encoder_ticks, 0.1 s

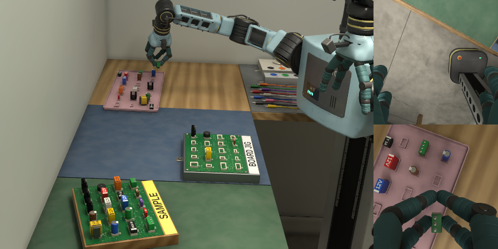R joints 129 93 -114 84 -117 102 -9, 365 -671 107, -4 -39 -92, -99 10 0, 0, tips 19 -5 131, 19 8 131, -19 14 131, -19 -12 132. L joints 168 46 -146 72 -51 115 -81, 402 401 355, 0 0 -100, 0 -100 0, 112, tips 19 66 131, 19 -66 131, -19 -66 131, -19 66 131. Torso joints 630. Base. Camera 1200 1217 755, -42 -81 -40, -90 44 5
3520,3109,746,3005,717,3208,1949,0,19,-5,131,19,8,131,-19,14,131,-19,-12,132,3963,2576,388,2868,1470,3360,1129,112,19,66,131,19,-66,131,-19,-66,131,-19,66,131,630,0,0,2048

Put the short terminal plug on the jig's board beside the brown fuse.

3521,3141,768,3097,758,3214,1876,0,19,-3,130,19,3,129,-19,7,129,-19,-6,129,3964,2577,388,2868,1470,3360,1129,112,19,66,131,19,-66,131,-19,-66,131,-19,66,131,630,0,0,2048
